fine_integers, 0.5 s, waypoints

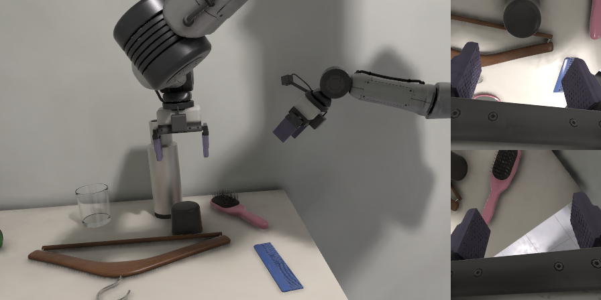R 458 -158 197, 64 27 -72, 27 -96 -12, 94. L 567 113 193, 0 0 -100, -71 -71 0, 94. Camera -80 694 408, 64 -73 -24, -76 -65 -6
45760,-15830,19729,-27198,-3057,-10496,9400,56678,11269,19326,29034,-11978,-17,9400

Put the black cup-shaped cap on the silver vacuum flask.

45799,-15778,11207,-27205,-3045,-10499,9400,56686,11653,9592,29033,-11988,-16,9400
